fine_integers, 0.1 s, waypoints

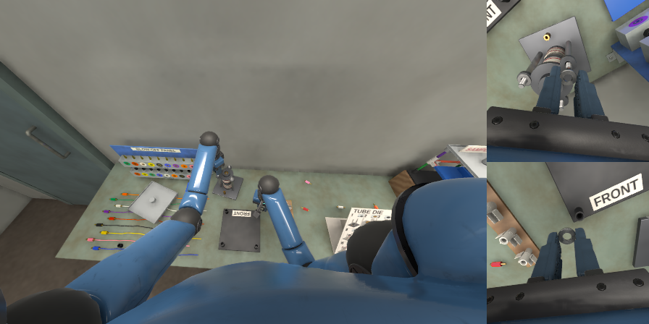R 365 -157 145, 0 0 -100, 48 88 0, 22. L 582 35 197, 0 0 -100, 86 51 0, 22. Base. Camera 102 -14 901, 58 -11 -81, -19 -98 0
36541,-15743,14456,7723,30443,2,2178,58181,3485,19700,15475,27289,-44,2176,0,0,0

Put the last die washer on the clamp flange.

36540,-15747,14457,7949,30374,15,939,58239,3413,17588,15414,27295,2,929,39,9,3
